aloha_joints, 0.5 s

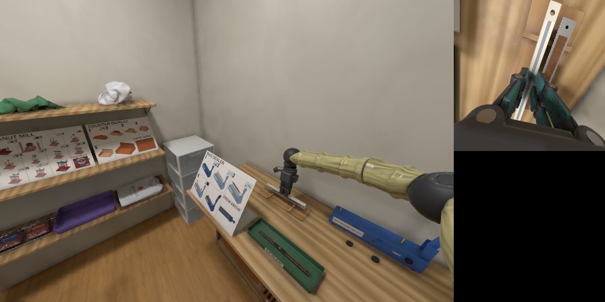R joints 103 6 62 65 114 73 -20, 896 95 97, 0 -1 -100, 95 -32 1, 15. Torso joints 607. Camera 130 46 688, 78 45 -43, 50 -87 0
[1.799, 0.108, 1.085, 1.128, 1.983, 1.274, -0.342, 0.14, 0.607]

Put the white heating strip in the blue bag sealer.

[1.871, 0.283, 1.081, 1.269, 1.978, 1.297, -0.386, 0.08, 0.607]
